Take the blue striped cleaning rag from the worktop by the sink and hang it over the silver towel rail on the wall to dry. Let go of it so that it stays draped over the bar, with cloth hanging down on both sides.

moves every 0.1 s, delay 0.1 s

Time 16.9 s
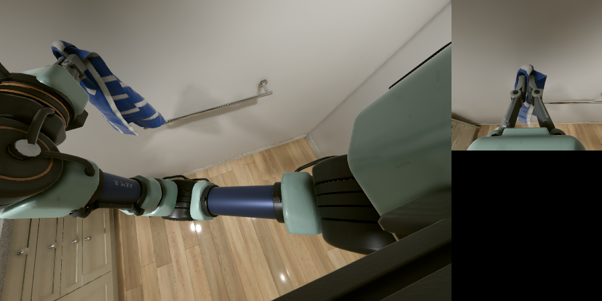C568 R433548309469532590594500533002e473603256

B448500500
B452500500
B457500500
B460501500
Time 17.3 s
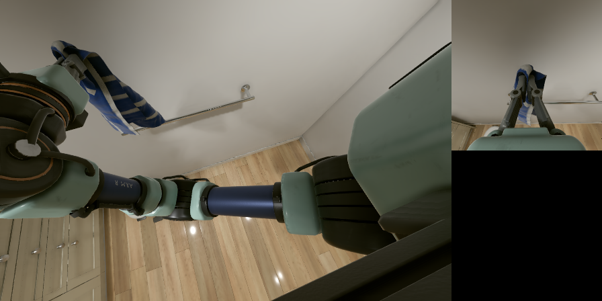C568 R433548309469532590594500533002e473603256

B464501500
B467500500
B472500501
B476500501
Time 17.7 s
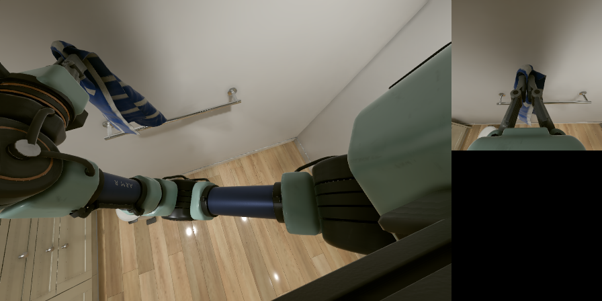C568 R433548309469532590594500533002e475603256

B482500500
B486500500
B491500500
B496500500
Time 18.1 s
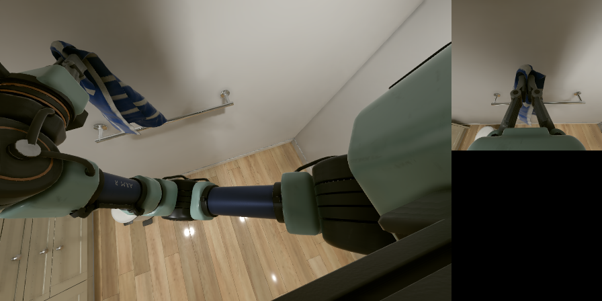C568 R433548309469532590594500533002e473603256

hold
hold
hold
hold
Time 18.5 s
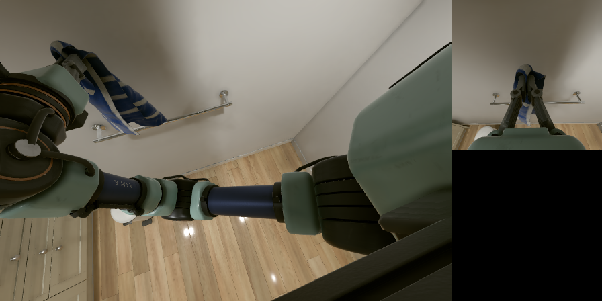C568 R433548309469532590594500533002e473603256

hold
hold
hold
hold
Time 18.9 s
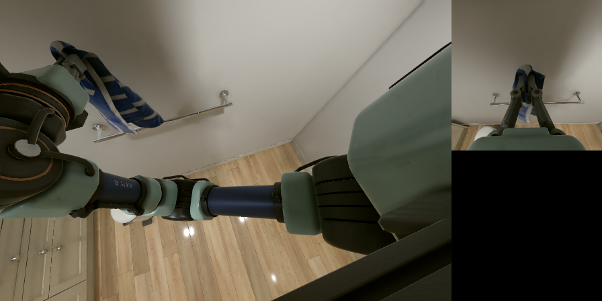C568 R433548309469532590594500533002e473603256

hold
hold
hold
hold
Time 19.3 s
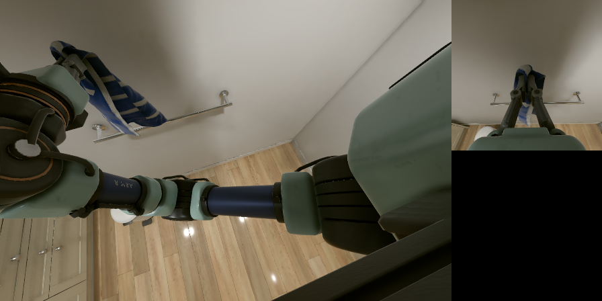C568 R433548309469532590594500533002e473603256

hold
hold
hold
hold
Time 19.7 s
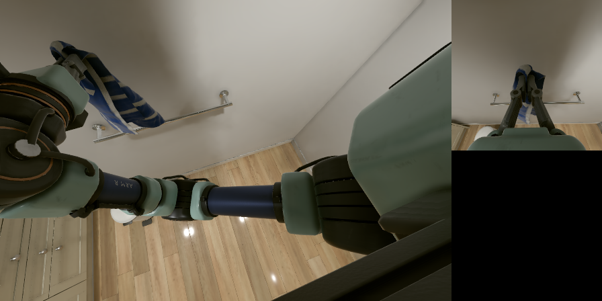C568 R433548309469532590594500533002e473603256

hold
hold
hold
hold
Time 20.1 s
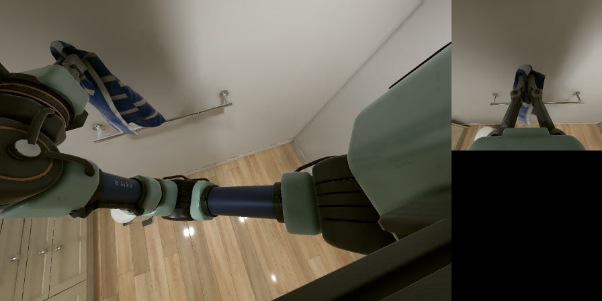C568 R433548309469532590594500533002e473603256

hold
R498500506
R495501514
R491502527
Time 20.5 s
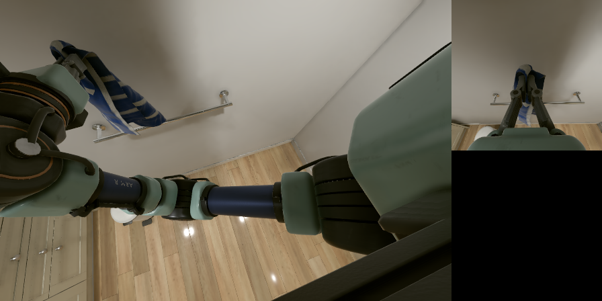C568 R432548310469532590594500533002e473602256

R487502537
R485502543
R485504544500500501500
R486514541
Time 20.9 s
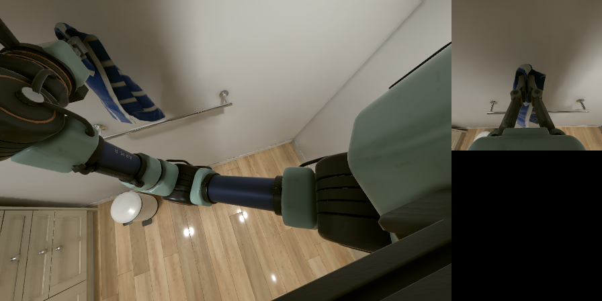C568 R426549327470532590595500532002e474600270

R488525534499500500500
R494538519498500499500
R498546507497500499500
R500552501497500499500
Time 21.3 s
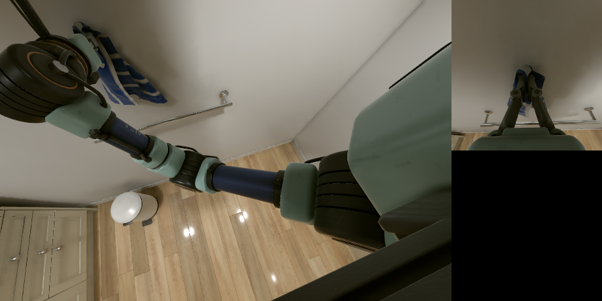C568 R422559339470533589595500532002e478604274

R500551500497500499500
R500549499497500499500
R500550499497500499500
R500550500497500499500
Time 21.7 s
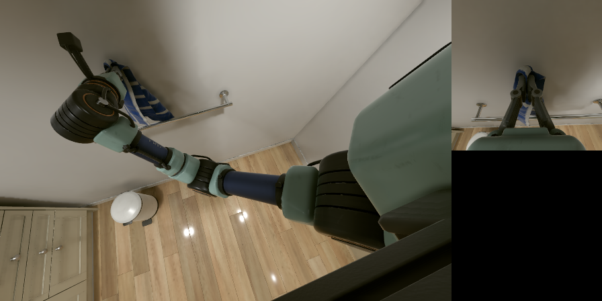C568 R422581339471538588595500532002e487616272

R500549500497499499500
R500549500497499499500
R501549499497500499500
R502547495497500499500
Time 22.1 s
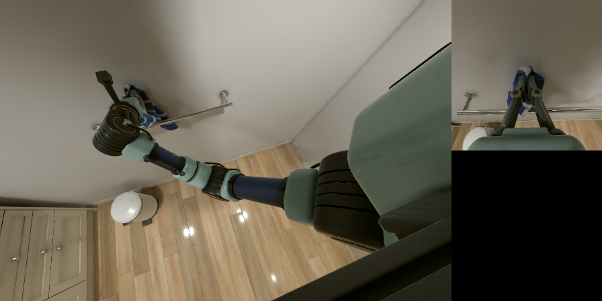C568 R422603339471542586595500532002e497625269

R504543488497500499500
R507533477
R511525467
R513522463
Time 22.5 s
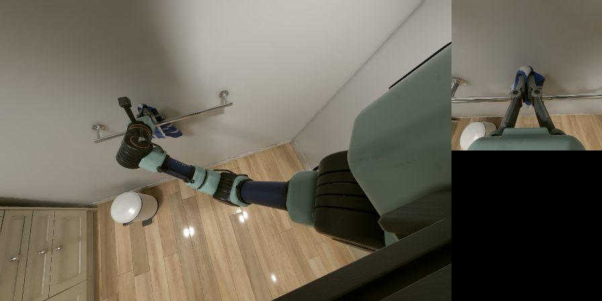C568 R424621334471545585595500532002e505631265

R512524465
R510529468
R509534473
R507537480
